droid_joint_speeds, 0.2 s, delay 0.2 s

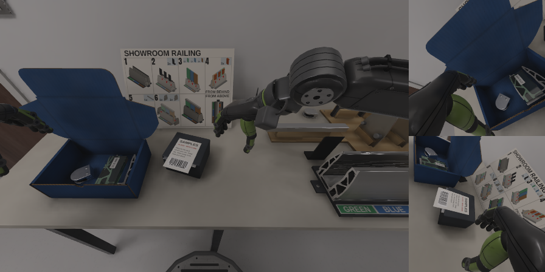R joints 112 49 -91 126 91 -62 35, 385 -72 147, 0 1 -100, 67 74 1, 72, tips 15 3 124, 21 90 125, 4 90 126, -13 90 122, -27 92 108. L joints -2 78 48 129 88 -102 31, 325 389 187, 0 0 -100, -100 0 0, 96, tips 15 12 123, 21 -106 124, 4 -106 125, -13 -107 122, -28 -104 102. Torso joints 273. Base. Head 0 45. Camera 102 1 445, 71 0 -71, 0 -100 0

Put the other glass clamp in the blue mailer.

[0.04, 0.50, -0.16, -0.20, 0.03, -0.02, -0.32, 0.26, 0.000, 0.000, 0.000, 0.000, 0.000, 0.000, 0.000, 0.000, 0.000, 0.000, 0.000, 0.000, 0.000, 0.000, 0.000, 0.00, 0.00, 0.00, 0.00, 0.00, 0.00, 0.00, 0.00, 0.000, 0.000, 0.000, 0.000, 0.000, 0.000, 0.000, 0.000, 0.000, 0.000, 0.000, 0.000, 0.000, 0.000, 0.000, -0.001, 0.000, 0.000, 0.00, 0.00, 0.00]
